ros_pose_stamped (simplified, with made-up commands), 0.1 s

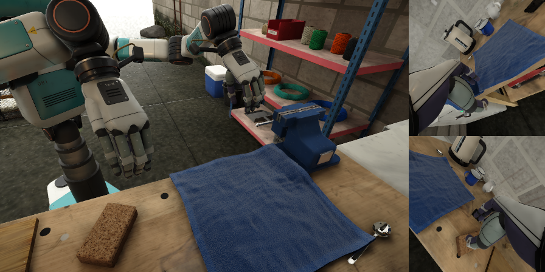R 657 -141 313, -1 -6 -100, 96 -28 1, 48, tips 15 15 122, 21 78 123, 4 78 123, -12 80 120, -28 80 107. L 714 185 300, 11 10 -99, -90 43 -5, 48, tips 15 -16 122, 21 -79 123, 4 -78 123, -12 -80 120, -28 -80 107. Camera 915 -318 566, -44 69 -58, 84 55 2
right_pose: {position: {x: 0.6570, y: -0.1406, z: 0.3135}, orientation: {x: 0.800, y: 0.599, z: -0.021, w: 0.023}}
right_gripper: {position: 0.0481}
right_thumb: {thumb_x: 0.0151, thumb_y: 0.0153, thumb_z: 0.1223}
right_index: {index_x: 0.0212, index_y: 0.0785, index_z: 0.1229}
right_middle: {middle_x: 0.0040, middle_y: 0.0785, middle_z: 0.1231}
right_ring: {ring_x: -0.0124, ring_y: 0.0798, ring_z: 0.1198}
right_little: {little_x: -0.0276, little_y: 0.0800, little_z: 0.1066}
left_pose: {position: {x: 0.7144, y: 0.1853, z: 0.2996}, orientation: {x: -0.536, y: 0.841, z: 0.015, w: 0.072}}
left_gripper: {position: 0.0479}
left_thumb: {thumb_x: 0.0152, thumb_y: -0.0155, thumb_z: 0.1222}
left_index: {index_x: 0.0211, index_y: -0.0785, index_z: 0.1229}
left_middle: {middle_x: 0.0041, middle_y: -0.0784, middle_z: 0.1230}
left_ring: {ring_x: -0.0124, ring_y: -0.0800, ring_z: 0.1197}
left_little: {little_x: -0.0276, little_y: -0.0800, little_z: 0.1066}

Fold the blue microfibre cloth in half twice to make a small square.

right_pose: {position: {x: 0.7005, y: -0.1314, z: 0.2908}, orientation: {x: 0.825, y: 0.564, z: -0.023, w: 0.035}}
right_gripper: {position: 0.0402}
right_thumb: {thumb_x: 0.0151, thumb_y: 0.0193, thumb_z: 0.1213}
right_index: {index_x: 0.0212, index_y: 0.0715, index_z: 0.1229}
right_middle: {middle_x: 0.0040, middle_y: 0.0734, middle_z: 0.1221}
right_ring: {ring_x: -0.0124, ring_y: 0.0765, ring_z: 0.1198}
right_little: {little_x: -0.0276, little_y: 0.0780, little_z: 0.1066}
left_pose: {position: {x: 0.7545, y: 0.1641, z: 0.2720}, orientation: {x: -0.482, y: 0.871, z: 0.016, w: 0.097}}
left_gripper: {position: 0.0399}
left_thumb: {thumb_x: 0.0152, thumb_y: -0.0195, thumb_z: 0.1212}
left_index: {index_x: 0.0211, index_y: -0.0715, index_z: 0.1229}
left_middle: {middle_x: 0.0041, middle_y: -0.0734, middle_z: 0.1220}
left_ring: {ring_x: -0.0124, ring_y: -0.0767, ring_z: 0.1197}
left_little: {little_x: -0.0276, little_y: -0.0780, little_z: 0.1066}
